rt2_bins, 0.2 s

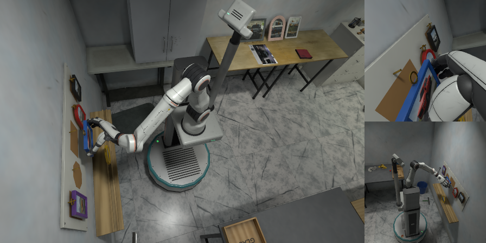R 95 -630 427, -2 -84 -55, -100 3 -1, 136, tips 21 -19 172, 30 162 168, 6 161 172, -17 156 169, -40 154 141. Base. Camera 642 -406 1419, -46 25 -85, 29 95 12

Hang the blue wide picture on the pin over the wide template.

0 119 124 139 128 127 127 0 128 127 127 128 128 128 128 128 128 128 128 128 128 128 128 128 128 128
